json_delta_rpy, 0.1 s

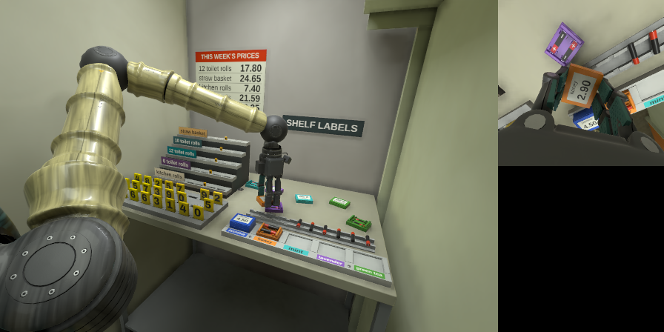R 444 -629 917, 0 0 -100, -100 -6 0, 51. Camera -212 -368 1249, 92 -26 -30, -26 -96 4

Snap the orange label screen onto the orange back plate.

{"arm": {"position": {"x": -11.7, "y": 3.3, "z": 0.4}, "rotation": {"roll": 0.0, "pitch": -0.1, "yaw": -4.4}, "grip": 0.37}}
